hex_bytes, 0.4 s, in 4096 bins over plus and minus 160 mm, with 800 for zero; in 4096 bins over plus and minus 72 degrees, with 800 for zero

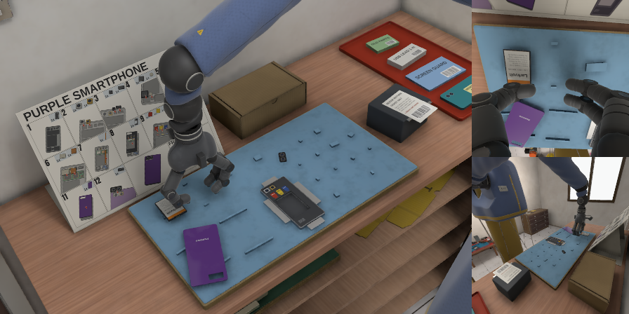R -160 980 929, 0 100 -1, 82 0 57, 48, tips 0 -36 159, 15 34 161, -15 35 161. Camera 1034, -5 68 73, 100 8 0

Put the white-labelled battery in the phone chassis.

93152B83C800800800AE5800800800800800800800800800
